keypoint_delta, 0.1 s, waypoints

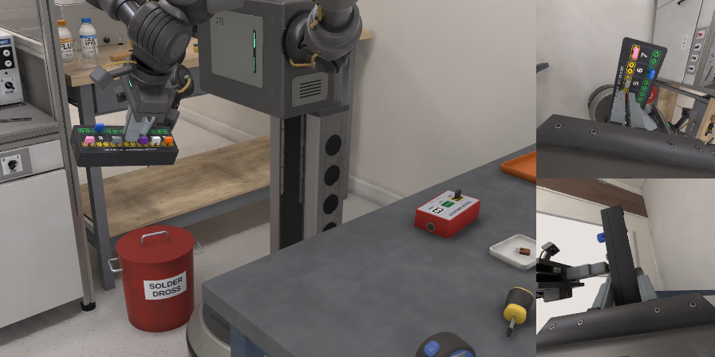R -240 363 1034, -17 27 -95, -37 87 32, 35. L -240 330 984, -36 87 33, -38 -46 80, 4. Camera 505, 0 39 92, 100 0 0

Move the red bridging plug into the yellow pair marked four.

R500499501487530511512470489 L501504501498501497495497504
